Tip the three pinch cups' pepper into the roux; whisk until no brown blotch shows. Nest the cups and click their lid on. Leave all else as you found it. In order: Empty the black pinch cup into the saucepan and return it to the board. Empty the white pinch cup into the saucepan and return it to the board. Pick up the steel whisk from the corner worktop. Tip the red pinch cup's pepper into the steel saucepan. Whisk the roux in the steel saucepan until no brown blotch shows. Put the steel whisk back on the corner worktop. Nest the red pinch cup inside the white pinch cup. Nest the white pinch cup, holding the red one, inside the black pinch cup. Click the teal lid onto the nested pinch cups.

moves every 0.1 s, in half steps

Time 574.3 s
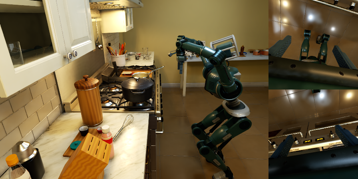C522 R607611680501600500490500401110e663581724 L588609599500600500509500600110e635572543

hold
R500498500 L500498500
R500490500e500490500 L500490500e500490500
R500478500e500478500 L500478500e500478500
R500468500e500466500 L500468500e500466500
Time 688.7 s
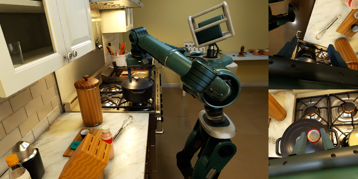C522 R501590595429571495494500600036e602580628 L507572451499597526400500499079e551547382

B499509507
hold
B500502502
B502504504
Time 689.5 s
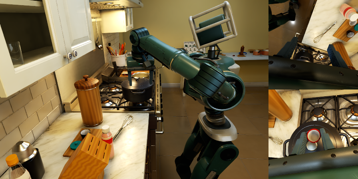C522 R495591583430571492489500599036e594581620 L507572440498597526400500495079e553547373

B509525522
B510528525
B511531527
B512533529
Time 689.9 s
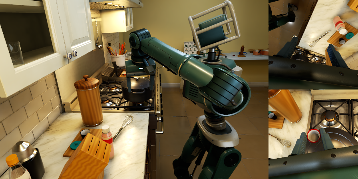C522 R484591564430571487482500598036e581580608 L506572421496597526401500488079e557547358

B513536532
B514537533
B514540535
B515541536
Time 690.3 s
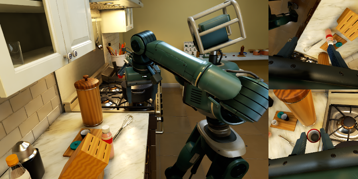C522 R471591536432571481473500596036e563580589 L507572397494597525402500478079e564547338

B514541536
B514540535
B514540535
B514538534
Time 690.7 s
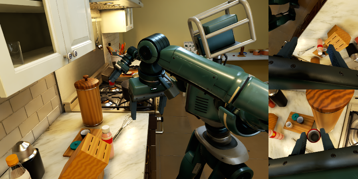C522 R461591505434571474463500593036e547580567 L510572370491597525405500468079e573547318

B513537533
B513535532
B512532529
B511530526
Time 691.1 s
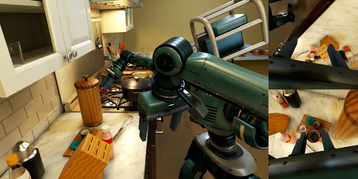C522 R454591476437571468455500589036e534580546 L516572346489597524408500460079e583547300

B510527523
B509524521
B507519518
B505515514
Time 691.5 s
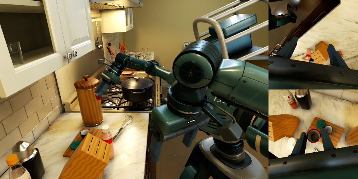C522 R451591456439571464449500586036e527580531 L521572330488597523411500454079e591547289

B504511509
B503507506
hold
hold
